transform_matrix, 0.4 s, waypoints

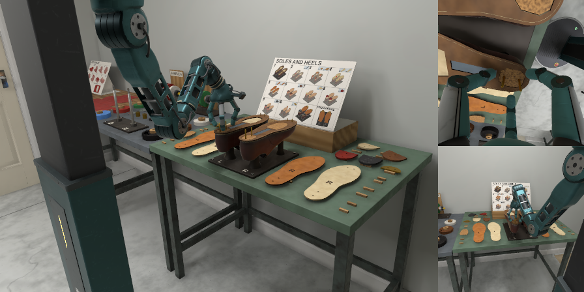R 501 93 165, 1 0 -100, -96 29 -1, 62, tips 0 -40 153, 34 20 152, -34 20 152. Base. Camera -367 -828 553, 63 69 -35, 72 -69 -6
matrix: -0.290 -0.957 0.012 0.501 -0.957 0.290 -0.002 0.093 -0.001 -0.012 -1.000 0.165; gripper: 0.062; thumb: 0.000 -0.040 0.153; index: 0.034 0.020 0.152; middle: -0.034 0.020 0.152
base: 0.000 0.000 0.000

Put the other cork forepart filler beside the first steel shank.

matrix: -0.359 -0.915 0.186 0.489 -0.867 0.400 0.296 0.181 -0.345 -0.055 -0.937 0.180; gripper: 0.071; thumb: 0.000 -0.044 0.153; index: 0.038 0.022 0.152; middle: -0.038 0.022 0.152
